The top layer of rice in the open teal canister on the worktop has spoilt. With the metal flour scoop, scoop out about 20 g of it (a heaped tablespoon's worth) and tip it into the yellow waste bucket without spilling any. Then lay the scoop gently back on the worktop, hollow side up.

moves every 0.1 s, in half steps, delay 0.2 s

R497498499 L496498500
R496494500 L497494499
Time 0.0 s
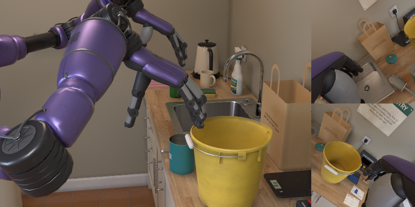C522 R504636559500600500599500511168t526482716i537682718m507683719r478684713l451681680e434605445 L503640720500600501401500489168t526519716i537318718m507317719r478316713l451319680e394624794

R496488500e516514517 L497488499e521508483
R496478502e519514520 L497478499e522506480
R496470502e520504522 L497468499e522496480
R496462500e518496523 L496462500e521486478
R496456500e518490523 L496456500e523480478
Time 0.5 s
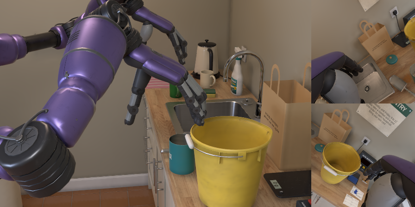C522 R504633559500600500599500511168t526482716i537682718m507683719r478684713l451681680e435606446 L504637719500600500401500489168t526519716i537318718m507317719r478316713l451319680e395624793

R498448501e519482525 L497448499e525476477
R496454502e516484524 L497454497e523476478
R496460500e515484520 L497460499e520478481
R497466499e511484517 L497464499e518480482
R498468501e511486517 L497468499e515480483
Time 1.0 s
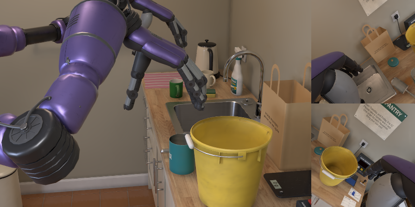C522 R504621559500600500599500511168t526481716i537682718m507683719r478684713l451681680e437600448 L503625719500600500401500489168t526519716i537318718m507317719r478316713l451319680e397617791

R496462502e512482519 L497462499e515474483
R496456502e511476517 L496454500e517470482
R496452500e511474517 L495452498e518470482
R496458500e511478517 L495460498e517474482
R497458499e511478517 L497458499e517472482
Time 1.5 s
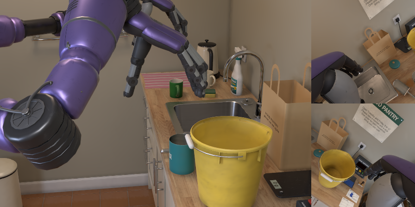C522 R504611559500600500599500511168t526482716i537682718m507683719r478684713l451681680e438593450 L503615720500600500401500489168t526519716i537318718m507317719r478316713l451319680e398609790

R498456501e511476517 L500454500e517468482
R496452502e512474519 L497452499e517466482
R496454500e512474519 L496454500e517468482
R496456500e511474517 L496456500e517470482
R496456502e511474517 L497456499e517470482
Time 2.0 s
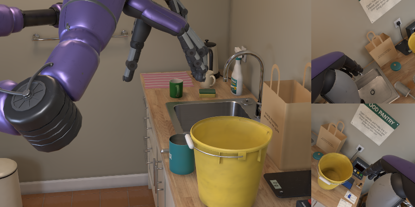C522 R504598559500600500599500511168t526481716i537682718m507683719r478684713l451681680e439582452 L503602720500600500401500489168t526519716i537318718m507317719r478316713l451319680e399597788

R496454502e512474519 L497454499e518468482
R496458502e512478519 L496456500e518470482
R496460500e511480517 L495460498e518474482
R496466500e509484516 L497466497e517478482
R497464499e509482518 L497464499e517476482
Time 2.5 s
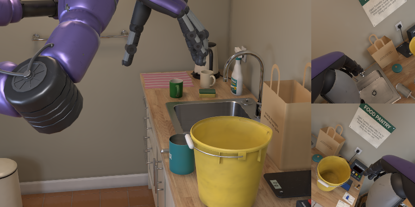C522 R504587559500600500599500511168t526482716i537682718m507683719r478684713l451681680e440573453 L503590720500600500401500489168t526519716i537318718m507317719r478316713l451319680e400588787

R497462499e511480517 L497460499e517474482
R496460500e512482519 L496462500e518474480
R494458502e513482521 L496460500e518474480
R496460502e510480520 L497460499e516474481
R496468502e509482518 L497466499e514476481
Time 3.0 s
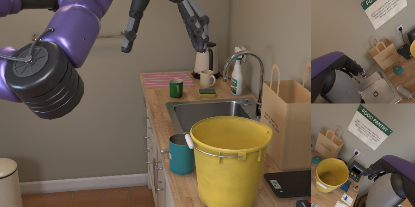C522 R504576559500600500599500511168t526482716i537682718m507683719r478684713l451681680e441566455 L503581720500600500401500489168t526519716i537318718m507317719r478316713l451319680e401580786

R496476500e510494520 L497476499e516488481
R496484500e511508521 L497486497e518500480
Re510514520 Le520508479
L497496499
hold
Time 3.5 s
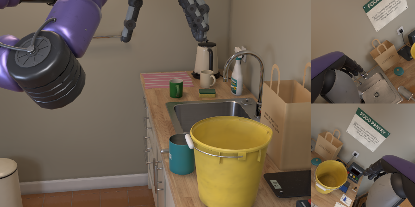C522 R504571559500600500599500511168t526482716i537682718m507683719r478684713l451681680e442564456 L503575719500600500401500489168t526519716i537318718m507317719r478316713l451319680e401577784

hold
hold
L503518507500492500500t500495501i500505501m500506500r500506500l500504502e501486502
L514544514501482502500t500489501i500512501m500512500r500512500l500509505e489476515
L522570521501474502500t500489501i500514501m500512500r500512500l500508504e496488506
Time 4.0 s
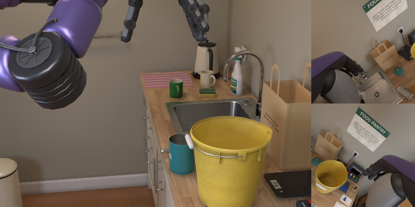C522 R504571559500600500599500511168t526482716i537682718m507683719r478684713l451681680e442564457 L504577720500600501401500486168t527518716i537319719m507318719r478317713l451320680e401575785

L528586525501468502500t500487500i500511500m500512500r500512500e507516491
L531598524498464501500t499487500i500511500m500512500r500512500l501508504e518538475
L532600519501462502500t500487500i500511500m500512500r500512500l500511505e527542465
L528600515501464502500t500487500i500511500m500512500r500512500l500511504e531544459
L527598508503464501500t500487500i500511500m500512500r500512500l500510503e535544453
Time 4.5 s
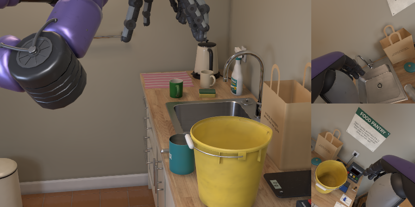C522 R504571559500600500599500511168t526482716i537682718m507683719r478684713l451681680e442564457 L511598726496600500409496460135t526499718i537338720m507337719r478336713l452333687e399576786

L526598505503464501500t500488500i500511500m500512500r500512500l500512501e539542447
L524598501503462501500t500489500i500511500m500512500r500512500l499508499e539542443
L523598499503462501500t500490500i500511500m500512500r500512500e542542438
L524598495503464501500t500490500i500512500m500512500r500512500l499507499e542542433
L521598489501464502500t500491500i500512500m500512500r500512500l500511500e544540428
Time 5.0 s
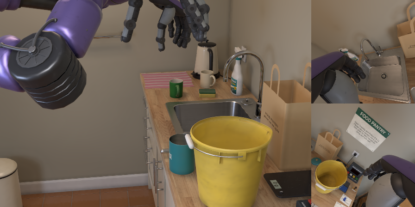C522 R504571559500600500599500511168t526482716i537682718m507683719r478684713l451681680e442564457 L519625728492600498429493430098t526480718i537356720m507355719r478355713l452355692e405587777

L520594485501464502500t500491500i500512500m500512500r500512500l500512500
L518594482503464501500t500491500i500513500m500512500r500512500l500512500
L515594479502464499500t500491500i500513500m500512500r500512500l500512500
L513594473502464499500t500491500i500506500m500510500r500505500l500510500
L512592471502464499500t500490500i500506500m500505500r500505500l500505500e540526408
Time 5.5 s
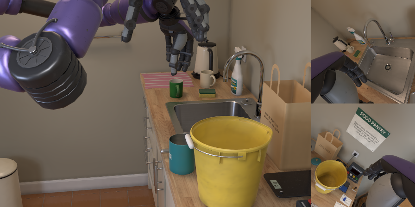C522 R504571559500600500599500511168t526482716i537682718m507683719r478684713l451681680e442564457 L526654724489599493462489408061t526465718i536377720m507377719r478376713l452372691e414600758

L508590467502464499500t500499500m500501500r500503500l500503500
L505588464499464498500t501489498i500510498m500504499l500501500
L499588460499464498500t500496500i500501500m500501500r500502500
L494588459499464498500t500489498i500505499m500503499
L487586453499464498500t499502501i500496501m500499501
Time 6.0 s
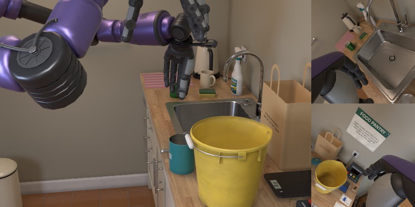C522 R504571559500600499599500511168t526482716i537682718m507683719r478684713l451681680e442564457 L529677716490599487493487401043t527454717i536386719m507383719r478381713l452378691e420607742

L480584450499464498500t499502500m500499500
L467580446499464498500t499504501e521512407
L457576442499464498500e514512417
L446568442497466499500
L441558444496472502500
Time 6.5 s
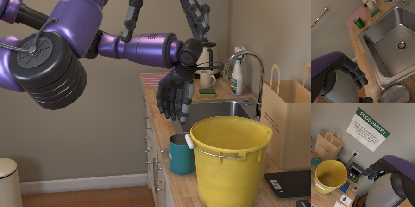C522 R505571559500600500599500511168t526482716i537682718m507683719r478684713l451681680e442564457 L525700702494598482529485406044t526453717i536383720m507383719r478382713l452378691e422616723

L448542457496480502500
L462528470496486502500
L481514484497494503500
R496498502 L493502494
hold
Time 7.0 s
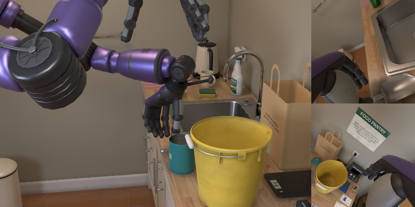C522 R504571559500600500599500511168t526482716i537682718m507683719r478684713l451681680e442564457 L513713691500598480549483415044t526453717i536383720m507383719r478382713l452378691e416628717

hold
hold
L496498500500500500500
L498508496
L503528492
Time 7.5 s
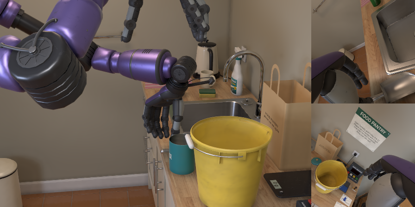C522 R504571559500600500599500511168t526482716i537682718m507683719r478684713l451681680e442564457 L513713691498598480549483415044t526453717i536383720m507383719r478382713l452378691e416628716

L503542490
L501546491
L498540490
L497532493
L496518495
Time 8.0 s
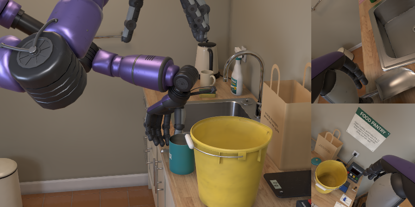C522 R505571559500600500599500511168t526482716i537682718m507683719r478684713l451681680e442564457 L514723689497598479550484415044t526453717i536383720m507383719r478382713l452378691e417627710

L495506498
hold
hold
hold
hold
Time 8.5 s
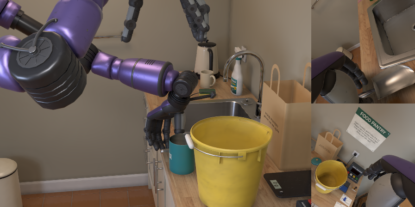C522 R504571559500600500599500511168t526482716i537682718m507683719r478684713l451681680e442564457 L514727688498598480549483415044t526453717i536383720m507383719r478382713l452378691e417628708

L495496498
hold
hold
hold
Lt500496500i500506500m500504500r500505500l500505500
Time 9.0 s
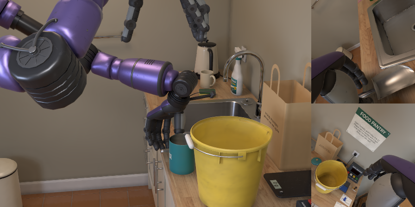C522 R504571559500600500599500511168t526482716i537682718m507683719r478684713l451681680e442564457 L514727688498598480549483415044t526453717i536383720m507383719r478382713l452378691e417629708

hold
Lt500496500i500506499m500504500r500505500l500505500
Lt500497500i500506499m500504500r500505500l500505500
Lt500497500i500505500m500504500r500505500l500505500
Lt500497500m500504500r500505500l500505500
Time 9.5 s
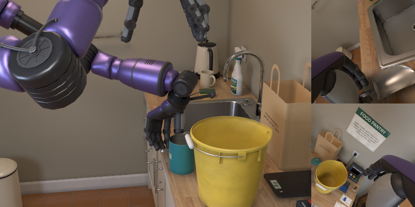C522 R504571559500600500599500511168t526482716i537682718m507683719r478684713l451681680e442564457 L514727688498598480549483415035t526449717i536390719m507387719r478387713l452383691e417629708

Lt500496500i500503500m500504500r500505500l500505500
Lt500496500i500505500m500504500r500505500l500505500
Lt500496500m500504500r500505500l500505500
Lt500496500i500504500m500504500r500505500l500505500
Lt500496500i500505500m500504500r500505500l500505500
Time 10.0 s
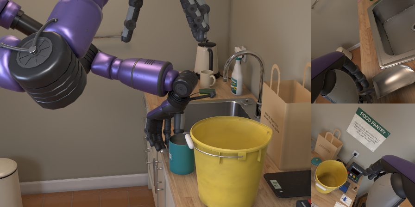C522 R504571559500600500599500511168t526482716i537682718m507683719r478684713l451681680e442564457 L514727688498598480549483415023t526444717i536397719m507393719r478396713l452392691e417629708

Lt500501500i500505500m500505500r500505500l500505500
Li500505500m500499500r500499500l500505500
Li500505500r500498500l500505500
Li500505500l500505500
L495496498t501486497i500506498m500505499r500502499l500502500
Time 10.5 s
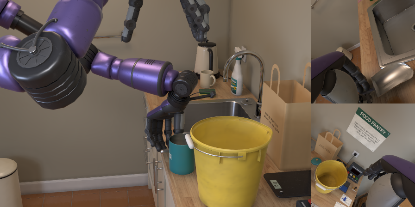C522 R504571559500600500599500511168t526482716i537682718m507683719r478684713l451681680e442564457 L514727688498598480549483415018t527444718i536403720m507397719r478400713l452400691e417629708

Lt502472492i499511495m500509497r500503499
Lt504462487i499516492m500511496r500504498l500499500
L493488505498502501500t504466488i499519492r500503499
L488470513498508501500t503467488i499522491m501511496l500501500
L481458527499518503500e511480521
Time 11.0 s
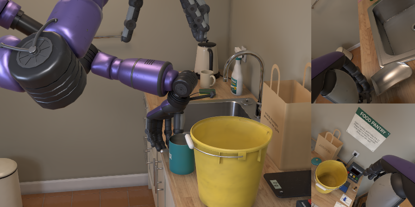C522 R505571559500600500599500511168t526482716i537682718m507683719r478684713l451681680e442564457 L514726688498598480549483414012t527439717i537403720m507398719r478402712l452402691e416629709

L477454538500528504500e508478540
L475456545499534507500i497522492m500511496r500502500l500501500e510466552
L478462548497536510500t503478492i498514495m500506498e517452558
L483468548497536510500t503478492l500501500e520448550
L485472547500534511500t500506504i500499501m499497504r500502501e516458534
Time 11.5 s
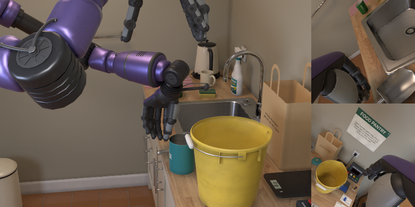C522 R504571559500600500599500511168t526482716i537682718m507683719r478684713l451681680e442564457 L508716697491598482528485405000t526427713i537410718m508409715r478404711l452404691e413629725

L491478530499520507500t500505504r500503501e517472504
L493492509498506505500t500504503i500500501m499499503
Lt500498501m500502500r500502500
Lt501497499i500501499m500501499r500501500
Lt502483494i499509496m501504498
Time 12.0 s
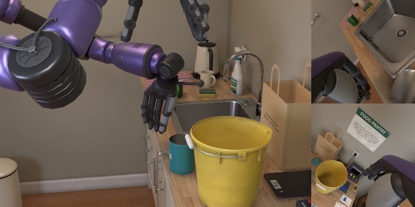C522 R504571559500600500599500511168t526481716i537682718m507683719r478684713l451681680e442564457 L505712705483597484509485401000t526431717i537408719m507407719r478407713l452404691e412623739

Lt504471489i498516494m501507497
R496498500 L494496500t503472489i498516494
Lt503481493i499512496m500503499
Lt502490496i500509497m500501500
R496498500 Lt501497498i500505498m500499500
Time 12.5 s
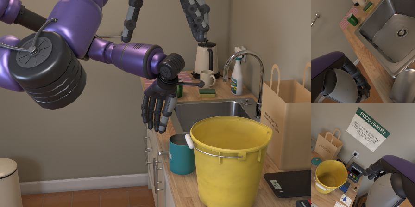C522 R504571559500600500599500511168t526482716i537682718m507683719r478684713l451681680e442564457 L505712705483597484509486401000t525425716i536408719m507411717r478408713l452404691e412623739

Lt500504500i500501499m500497501
Li500500499
Lt500502500i500499500m500499501
L497498499t501499500i500501500
Lt502486496i499508498m500504499
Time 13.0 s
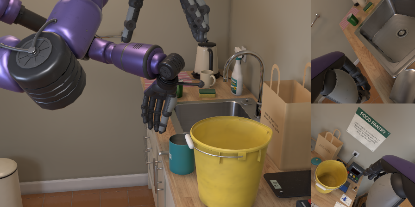C522 R504572558500600500599500511168t526482716i537682718m507683719r478684713l451681680e442564456 L505712705483597484509486401000t525429716i537408719m507408718r478408713l452404691e412623739

Lt504473490i499515495m500507497
L497498497500498500500t504471488i499516494m500507497
L498500486498492496500t502487494i499504497m500498499r500494501l499494500
L499502472496486495500t500512500i500484502m500485502r500487500l501489500
L499504466496480495500t499528502i501480502m500474504r500483500l500486500
